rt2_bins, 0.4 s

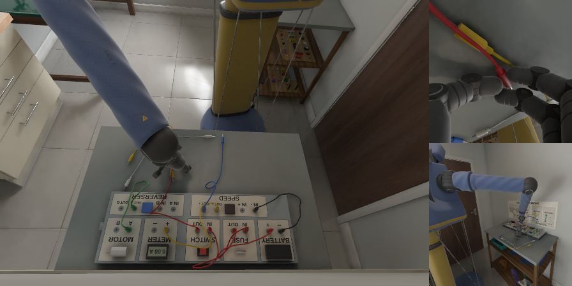R 562 -490 8, -37 13 -92, -74 -65 20, 0, tips 0 -9 158, 15 16 160, -15 3 159. Base. Camera 961 -482 793, -49 17 -86, 21 97 8

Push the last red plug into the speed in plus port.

0 128 128 130 128 128 128 255 128 129 127 128 127 127 128 127 127 128 128 128
